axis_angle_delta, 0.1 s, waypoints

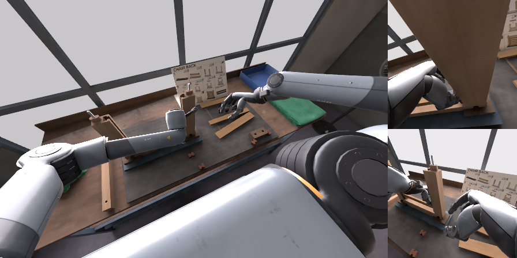R 414 -327 303, -10 56 -82, 99 14 -3, 18, tips 17 22 124, 26 70 125, 6 44 75, -13 40 67. L 537 -138 171, 1 -29 -96, -96 -27 7, 7, tips 16 -30 123, 25 -61 124, 6 -45 64, -14 -42 57. Base. Head -24 55. Camera 116 -29 742, 52 -23 -82, -41 -91 0

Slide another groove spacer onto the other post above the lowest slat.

right position: 0.0 -0.1 0.0; rotation: 0.91 -0.42 -0.07 0.4; gripper: 1.9; thumb: 0.0 0.0 0.0; index: 0.0 0.0 0.0; middle: 0.0 0.0 0.0; ring: 0.0 0.0 0.0
left position: 0.1 0.0 -1.2; rotation: -0.67 -0.71 0.22 0.2; gripper: 0.0; thumb: 0.4 -1.9 -0.6; index: -0.2 1.7 -0.7; middle: 0.0 0.0 0.0; ring: 0.0 0.0 0.0
base: 0.0 0.0 0.0
head: 0.4 -0.2
